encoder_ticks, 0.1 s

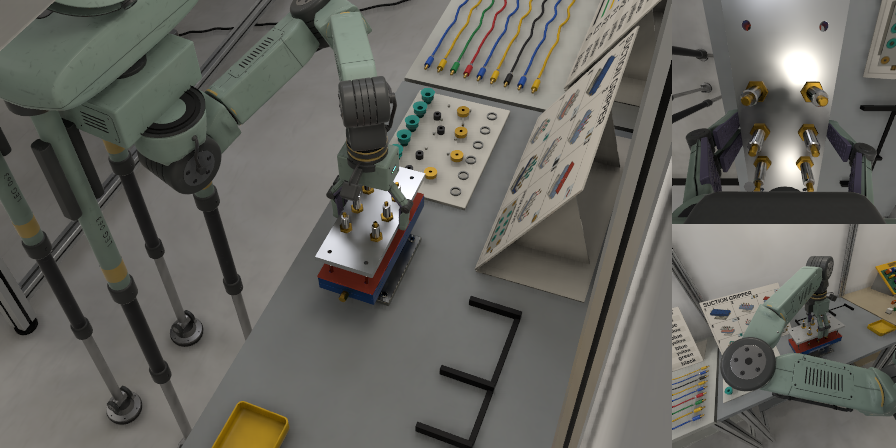R joints -77 106 65 123 62 101 31, 573 67 978, 1 0 -100, 99 12 1, 100. Torso joints 605. Base. Camera 1073 -720 2029, -39 53 -75, 85 52 -8
1171,3258,2784,3448,2757,3195,2397,100,605,0,0,2048

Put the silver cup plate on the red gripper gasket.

1162,3251,2788,3457,2762,3194,2399,90,606,0,0,2048
